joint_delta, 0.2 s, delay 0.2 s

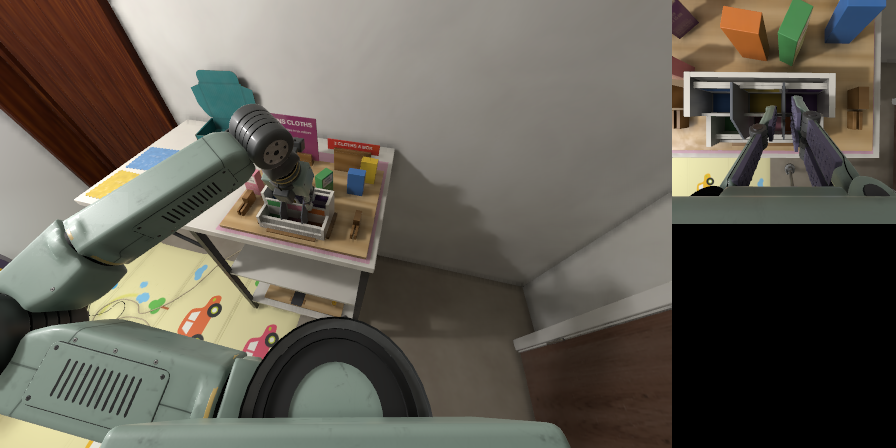R joints -85 95 68 133 85 82 -35, 636 78 104, 41 -11 -91, -26 -97 1, 18. Torso joints 578. Base. Camera 232 0 502, 63 0 -78, 0 -100 0

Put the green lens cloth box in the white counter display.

R553547463416423548555523 B500500500
